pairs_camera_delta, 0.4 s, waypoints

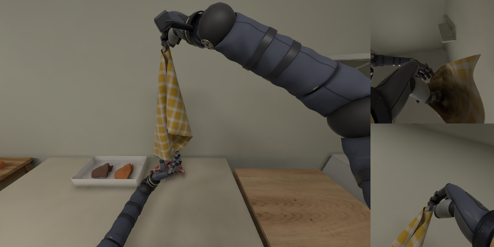R -65 -261 412, -45 13 88, -26 -97 2, 0, tips 13 52 120, 20 56 125, 4 58 126, -13 51 122, -27 53 110. L -69 140 591, 13 -99 2, -96 -12 25, 46, tips 15 -17 124, 21 -78 126, 4 -78 125, -12 -79 122, -27 -81 110. Base. Head 0 25. Camera 1509, 0 -91 -42

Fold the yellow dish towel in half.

R: position x=+0 y=+0 z=+0 rotation rx=-0.1 ry=+0.1 rz=+0.1 thumb thumb_x=+7 thumb_y=+24 thumb_z=-15 index index_x=-1 index_y=-20 index_z=-10 middle middle_x=+1 middle_y=-12 middle_z=-6 ring ring_x=+0 ring_y=+1 ring_z=+0 little little_x=+0 little_y=+0 little_z=+0 | L: position x=+2 y=-17 z=+0 rotation rx=-0.1 ry=-0.1 rz=-0.1 grip=-1 thumb thumb_x=+0 thumb_y=+1 thumb_z=-1 index index_x=+0 index_y=+1 index_z=+0 middle middle_x=+0 middle_y=+1 middle_z=+0 ring ring_x=+0 ring_y=+1 ring_z=+0 little little_x=+0 little_y=+0 little_z=+0 | base forward=+0 left=+0 turn_left=+0.0 | head pan=+0.0 tilt=+0.1
